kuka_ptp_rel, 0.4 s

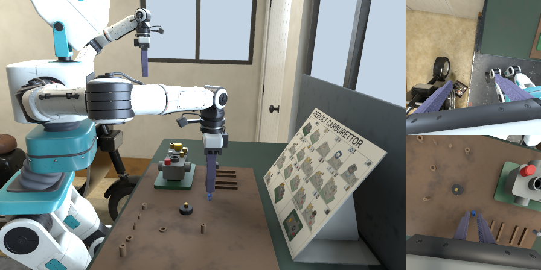R joints 105 54 -107 93 -82 84 -132, 492 -310 62, 0 0 -100, 17 98 0, 23. L joints 169 66 -136 98 -59 115 -153, 336 414 318, 0 0 -100, 0 -100 0, 128. Torso joints 299. Base. Camera 293 -1062 455, 21 93 -29, 98 -22 2

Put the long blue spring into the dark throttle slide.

R: PTP_REL {A1 -0.98, A2 -0.16, A3 -0.17, A4 -0.13, A5 -0.56, A6 -0.94, A7 0.07}
L: PTP_REL {A1 -0.05, A2 -0.07, A3 0.00, A4 -0.03, A5 0.03, A6 -0.03, A7 0.00}
